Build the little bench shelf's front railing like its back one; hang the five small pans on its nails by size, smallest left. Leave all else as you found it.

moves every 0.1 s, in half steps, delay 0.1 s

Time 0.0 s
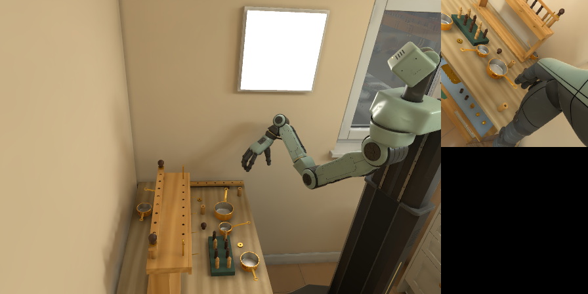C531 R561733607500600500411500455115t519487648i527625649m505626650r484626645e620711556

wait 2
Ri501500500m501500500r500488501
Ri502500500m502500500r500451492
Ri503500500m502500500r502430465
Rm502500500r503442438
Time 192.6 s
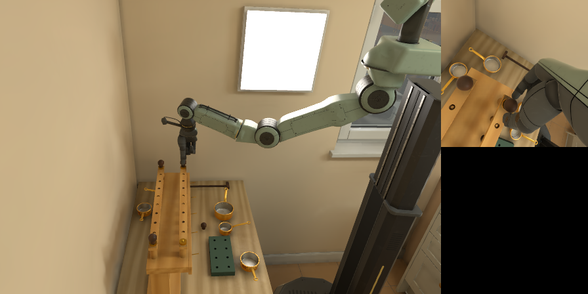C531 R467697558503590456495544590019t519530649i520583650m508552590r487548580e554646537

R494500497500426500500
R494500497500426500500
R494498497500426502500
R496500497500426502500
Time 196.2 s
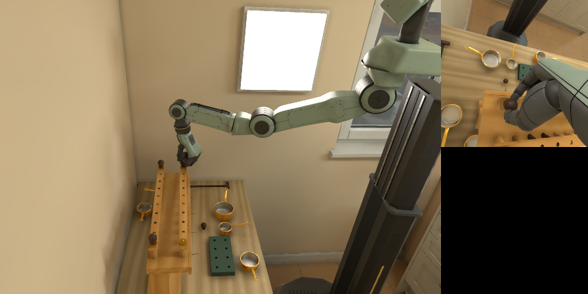C531 R467697556459590517583544465009t520536648i521576650m508552586r487548576e547634536

R500498500500504500500m500500496r500500497
R500500498500516500500m500500496r500501497
R498502496500532500500m500500496r500501497
R498502496500552498500
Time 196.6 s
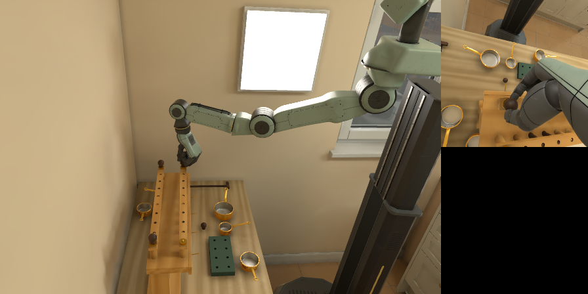C531 R467697556460589519580545461009t519536648i522576650m508552581r487549572e547634536

R495500495500568498500t505532488m500501497r500501497
R493500495498574500500
R494500497498576500500
R494500497498576500500m500501499r500502499
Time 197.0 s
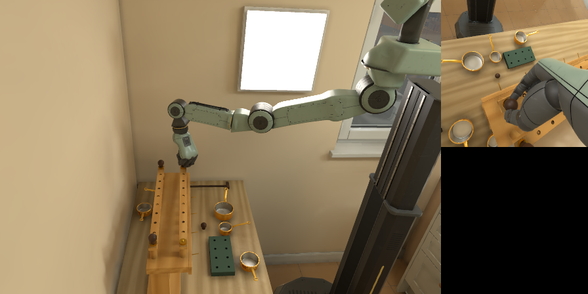C531 R467697555471589534559545432009t519536648i522576650m508553577r487550569e545630537

R492502499498576500500
R492500501498576500500
R492500501498576500500
R492500503498574500500
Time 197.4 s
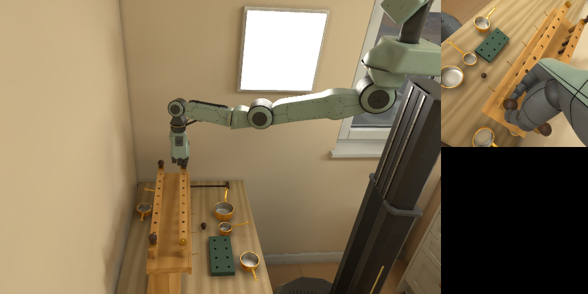C531 R466697555497590544504545411010t518536648i522576650m508554576r487552567e545627539

R492500503498574500500t506532487
R495502505498574500500
R495502505498574500500
R495500505498574500500
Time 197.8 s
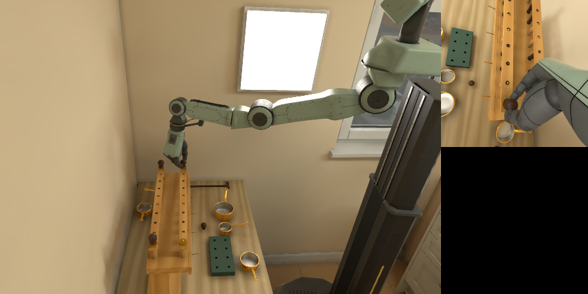C531 R466698556522590538455544422010t519536648i522576650m508554576r487552567e546628540

R497500506500574502500
R497500506500574502500
R499500506500574500500
R499500508498574500500
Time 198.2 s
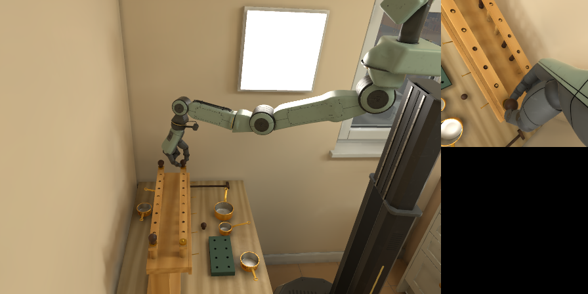C531 R465698556539590520420544459010t519536648i522576650m508554576r487552567e548634541

R501500508498574502500t507532488
R503500508500574502500
R503500506500572500500
R503500506500572500500
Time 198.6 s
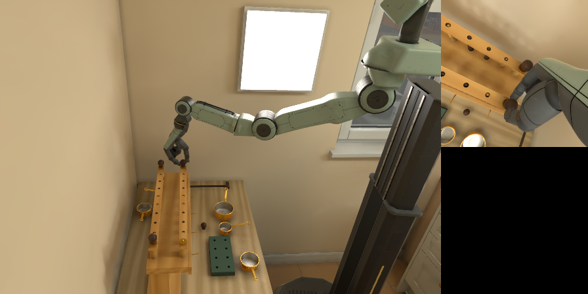C531 R465698557543590495410544509010t520536648i522576650m508554576r487552567e551640540

R505500505500574500500
R504500503502574502500
R506500503502574500500
R506500503500574500500
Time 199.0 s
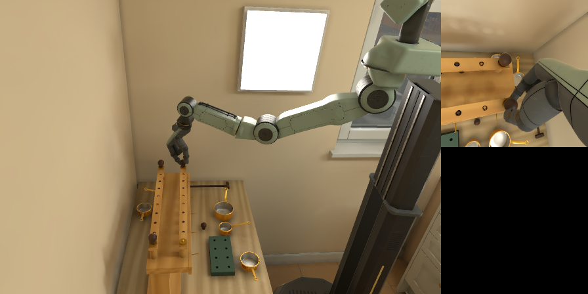C531 R466698557536590475426544550010t520536648i522576650m508554576r487552567e553644539

R506502501500574500500
R508500501500574500500
R508500501502572500500
R506500499502572500500
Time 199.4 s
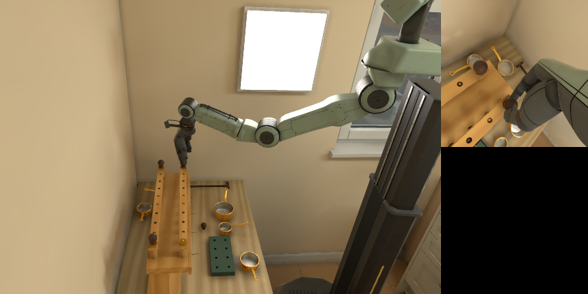C531 R467698558514590458471544585010t521536648i522576650m508554576r487552567e554647538

R506500497500572500500
R506500497500572500500
R506500497500572500500
R505500495502570498500
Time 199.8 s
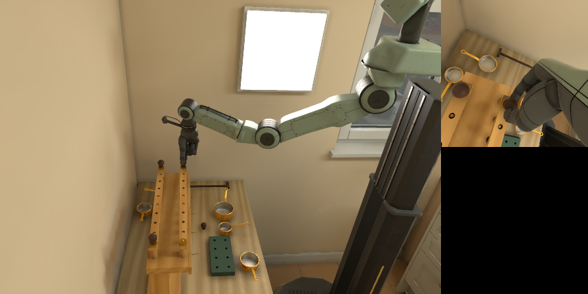C531 R467698557492590456514545588010t520536648i522576650m508554576r487552567e554647536

R505500495502570498500
R503500496500570500500
R503500494500570500500
R503500494500568498500
